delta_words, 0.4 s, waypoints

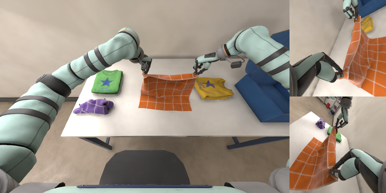R 267 340 389, -1 100 -1, -88 0 47, 0, tips 11 30 104, 15 39 104, 5 38 53. L 6 339 391, -1 100 -1, -59 -1 -80, 0, tips 11 -33 103, 14 -43 104, 5 -38 53. Base. Head 0 48. Camera 565, 0 82 58, 100 0 0

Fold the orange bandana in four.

R down 37 away 42 tipaway 1 cw 1t504518493i503483491m500500500 L down 37 away 41 tipaway 0t507468481i507528481m500500500 B500501500
